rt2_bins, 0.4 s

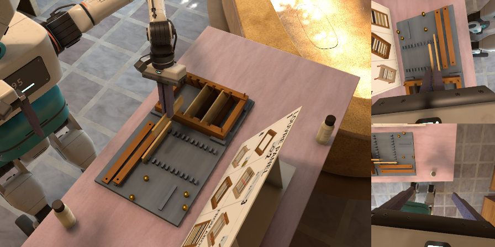R 349 -130 332, 0 0 -100, 0 -100 0, 128. L 419 290 118, 20 -21 -96, -97 -15 -17, 6. Base. Camera 957 -227 1023, -41 45 -79, 77 64 -3

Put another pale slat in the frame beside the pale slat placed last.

0 128 128 128 128 128 128 0 88 192 129 129 73 127 255 128 128 128
